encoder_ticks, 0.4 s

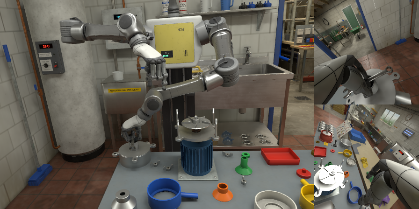R joints 84 55 -74 114 72 -55 39, 654 -55 402, 0 0 -100, 71 71 1, 39, tips 12 14 136, 15 91 138, 7 47 80, -11 44 71. L joints 65 14 -84 87 69 -40 9, 515 -201 103, -17 -3 -98, -18 98 0, 0, tips 18 -40 122, 19 -62 123, 7 -48 72, -11 -44 64. Torso joints 819. Base. Camera 1456 42 602, -94 -12 -32, -10 99 -7
3001,2670,1205,3342,2868,1419,2488,39,12,14,136,15,91,138,7,47,80,-11,44,71,2785,2204,1088,3033,2839,1592,2148,0,18,-40,122,19,-62,123,7,-48,72,-11,-44,64,819,0,0,2048

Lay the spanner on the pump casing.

3001,2670,1205,3341,2869,1419,2487,73,8,-10,133,16,112,134,7,47,79,-11,44,72,2784,2202,1086,3029,2840,1593,2146,0,19,-45,121,20,-58,122,7,-48,72,-11,-44,64,818,0,0,2048
